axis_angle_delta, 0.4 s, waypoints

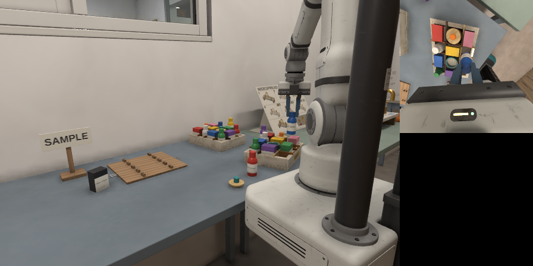R 355 -208 183, 0 0 -100, -77 -64 0, 21. Base. Camera -288 583 368, 83 -49 -25, -51 -86 -3

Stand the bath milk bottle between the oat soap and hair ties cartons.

position: 0.2 0.0 -3.6; gripper: 0.0
base: 0.0 0.0 0.0
